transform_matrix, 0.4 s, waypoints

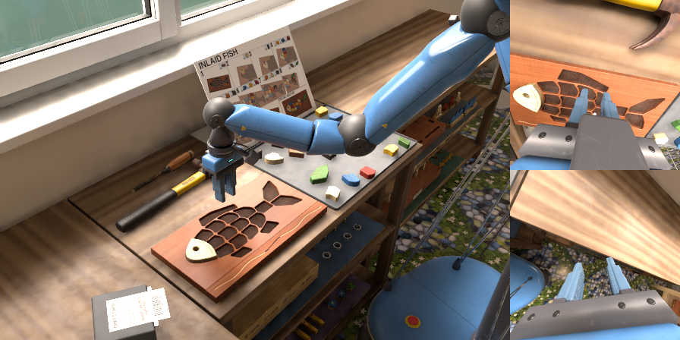R 442 -292 200, 47 -10 -88, 64 -65 42, 42. L 410 626 75, -6 0 -100, 23 -97 -1, 26. Base. Camera -441 1143 876, 66 -47 -59, -58 -82 1
right matrix: 0.608 0.637 0.474 0.442 0.755 -0.648 -0.098 -0.292 0.245 0.417 -0.875 0.200; gripper: 0.042
left matrix: 0.972 0.227 -0.060 0.410 0.227 -0.974 -0.003 0.626 -0.059 -0.010 -0.998 0.075; gripper: 0.026
base: 0.000 0.000 0.000

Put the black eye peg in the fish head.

right matrix: 0.608 0.637 0.474 0.442 0.755 -0.649 -0.097 -0.292 0.246 0.417 -0.875 0.200
left matrix: 0.966 0.255 -0.026 0.493 0.255 -0.967 -0.005 0.508 -0.027 -0.002 -1.000 0.074
